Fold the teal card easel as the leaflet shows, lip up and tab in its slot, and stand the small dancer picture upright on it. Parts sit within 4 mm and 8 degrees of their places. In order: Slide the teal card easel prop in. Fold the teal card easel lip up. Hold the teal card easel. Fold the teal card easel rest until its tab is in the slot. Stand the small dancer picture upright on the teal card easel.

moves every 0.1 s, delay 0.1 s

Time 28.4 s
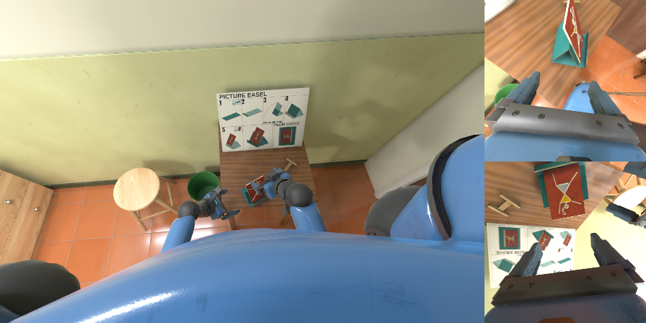C563 R521686327467577555414500448094e562640218 L489718313559573535552500414094e441648218

hold
hold
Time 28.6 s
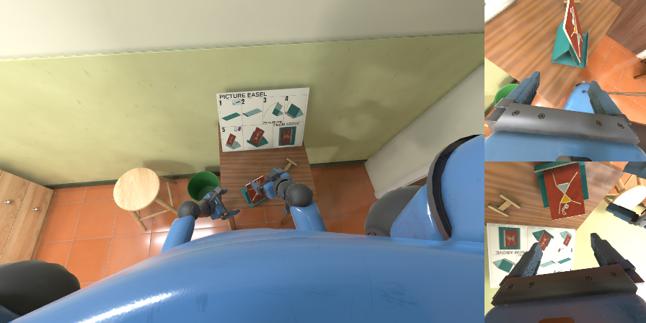C563 R521686327467577555414500448094e562640218 L489718313559573535552500414094e441648218

hold
hold
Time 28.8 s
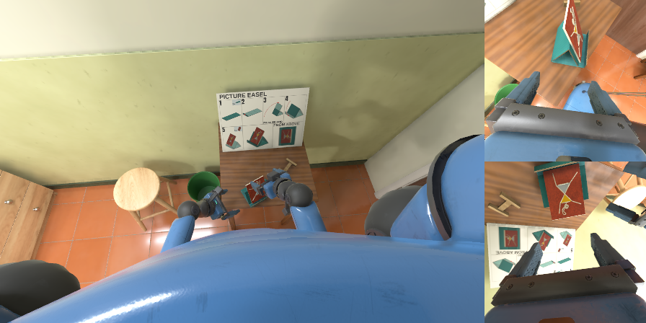C563 R521686327467577555414500448094e562640218 L489718313559573535552500414094e441648218

done
